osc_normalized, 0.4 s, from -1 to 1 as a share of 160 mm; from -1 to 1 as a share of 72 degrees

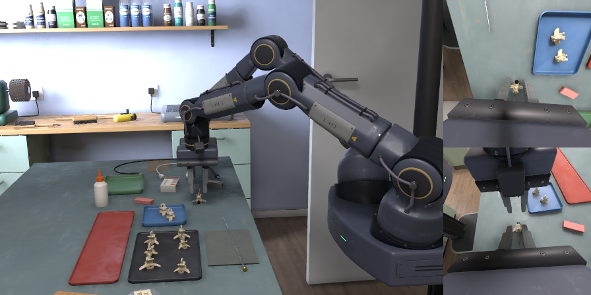R 514 -269 74, 2 74 -68, 100 -3 0, 20. L 517 -197 57, 0 -6 -100, 100 -3 0, 26. Base. Camera 535 1173 499, -6 -97 -23, -100 7 -2

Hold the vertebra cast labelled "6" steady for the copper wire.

[-0.008, -0.240, 0.255, 0.000, 0.000, 0.000, 0.64, 0.004, 0.204, 0.291, 0.000, 0.000, 0.000, 0.53, 0.000, 0.000, 0.000]
